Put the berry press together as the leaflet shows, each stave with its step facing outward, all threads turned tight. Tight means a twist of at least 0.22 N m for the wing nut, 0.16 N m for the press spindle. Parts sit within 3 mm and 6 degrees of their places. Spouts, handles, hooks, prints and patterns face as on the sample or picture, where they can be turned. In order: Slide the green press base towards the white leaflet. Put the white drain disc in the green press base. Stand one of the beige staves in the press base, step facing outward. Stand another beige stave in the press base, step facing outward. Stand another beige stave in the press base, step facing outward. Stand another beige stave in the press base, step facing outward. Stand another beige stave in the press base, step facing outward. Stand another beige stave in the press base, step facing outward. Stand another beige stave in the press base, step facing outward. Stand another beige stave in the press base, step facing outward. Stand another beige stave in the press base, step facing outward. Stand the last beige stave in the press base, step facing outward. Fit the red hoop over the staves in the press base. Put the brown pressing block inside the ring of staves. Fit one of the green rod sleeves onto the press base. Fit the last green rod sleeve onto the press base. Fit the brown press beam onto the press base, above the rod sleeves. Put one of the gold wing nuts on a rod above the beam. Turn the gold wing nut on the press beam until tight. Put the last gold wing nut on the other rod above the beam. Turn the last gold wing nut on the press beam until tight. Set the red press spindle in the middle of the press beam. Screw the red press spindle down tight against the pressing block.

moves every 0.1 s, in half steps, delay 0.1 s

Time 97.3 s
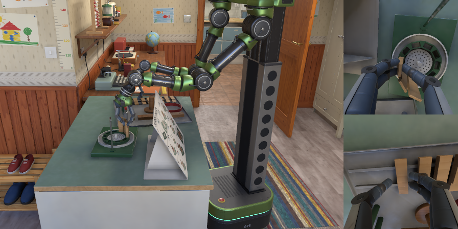C524 R439686755500600500597500524035t500473646i512525647m488525646e546641760 L443668613510598480401510497002t500509644i512489646m488489646e543617641

hold
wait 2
R503502500500498500500
R503506500
R503510500
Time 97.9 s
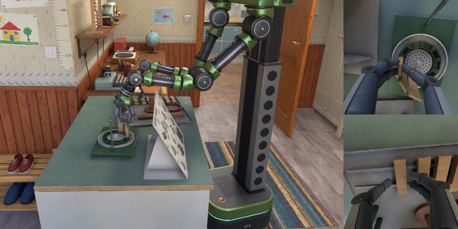C524 R439686756500600500597500524035t500473646i512526647m488526646e546641760 L443668613510598480401510497002t500509644i512489646m488489646e543617641

R503512500
R504514499
R504516499
R503516500
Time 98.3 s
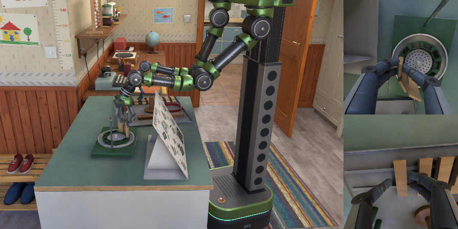C524 R439688756500600500597500525035t500473646i512526647m488526646e546641760 L443668613510598480401510497002t500509644i512489646m488489646e543617641

R503516500
R503512500
R503510500
hold
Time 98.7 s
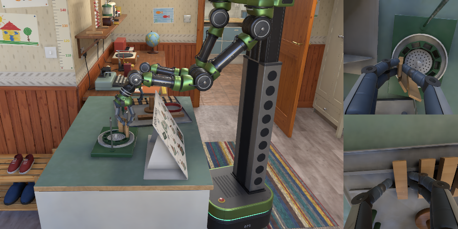C524 R439691756500600500597500525035t500473646i512526647m488526646e546641760 L443668613510598480401510497002t500509644i512489646m488489646e543617641

hold
hold
Rt500505500i500496500m500497500 Lt500484492i500517491m500516492
Ri500495500m500496500 Lt500494498i500506498m500506498
R504500502t500505500i500495500 Lt500501500i500499500m500499500
